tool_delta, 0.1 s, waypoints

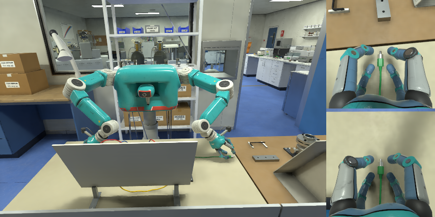R -429 546 784, -73 69 -2, 47 52 71, 40, tips 0 -26 123, 27 0 123, 0 27 123, -27 0 123. L 331 546 768, 72 69 -6, 42 -51 -75, 40, tips 0 27 123, 27 0 123, 0 -27 123, -27 0 123. Base. Camera 582, -1 36 93, 100 2 0

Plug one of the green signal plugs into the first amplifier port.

R498502506500498501501t500500500i500500500m500500500r500500500 L497496505501500499501t500499500i500500500m500500500r500500500
